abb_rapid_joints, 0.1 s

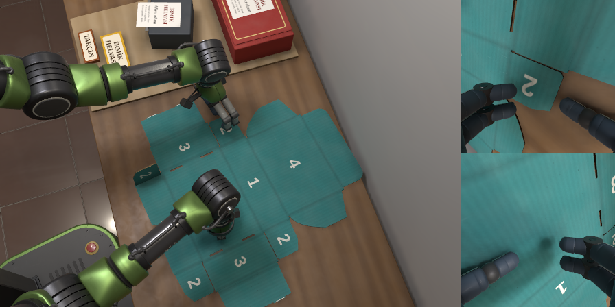R joints -12 14 79 -10 -99 -58, 554 -79 15, 17 45 -88, 30 82 48, 42, tips 0 -29 127, 12 30 131, -12 30 131. L joints -7 38 41 -12 -83 -73, 667 108 15, 6 -47 -88, -13 87 -47, 45, tips 0 32 129, 12 -30 131, -12 -30 131. Torso joints 729. Base. Camera 433 -381 1208, 16 31 -94, 89 -46 0
T_ROB_R: MoveAbsJ [-12.3,13.6,79.3,-9.9,-98.6,-58.3], vmax, fine, tool0;
T_ROB_R: g_MoveTo 42.2;
T_ROB_R: Set_thumb [0.0,-28.8,127.1];
T_ROB_R: Set_index [11.5,30.5,130.9];
T_ROB_R: Set_middle [-11.5,30.5,130.9];
T_ROB_L: MoveAbsJ [-6.9,37.7,41.3,-11.5,-82.9,-73.3], vmax, fine, tool0;
T_ROB_L: g_MoveTo 44.8;
T_ROB_L: Set_thumb [0.0,31.5,129.2];
T_ROB_L: Set_index [11.5,-30.4,130.8];
T_ROB_L: Set_middle [-11.5,-30.4,130.8];
Set_torso [728.9];
Set_base [0.0,0.0,0.0];

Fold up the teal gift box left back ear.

T_ROB_R: MoveAbsJ [-11.8,13.5,76.8,-8.6,-95.5,-58.6], vmax, fine, tool0;
T_ROB_R: g_MoveTo 61.4;
T_ROB_R: Set_thumb [0.0,-53.0,134.1];
T_ROB_R: Set_index [11.5,30.9,131.0];
T_ROB_R: Set_middle [-11.5,30.9,131.0];
T_ROB_L: MoveAbsJ [-7.9,38.9,38.3,-11.7,-80.9,-71.9], vmax, fine, tool0;
T_ROB_L: g_MoveTo 45.5;
T_ROB_L: Set_thumb [0.0,32.6,129.7];
T_ROB_L: Set_index [11.5,-30.8,130.1];
T_ROB_L: Set_middle [-11.5,-30.8,130.1];
Set_torso [727.6];
Set_base [0.1,0.1,0.0];
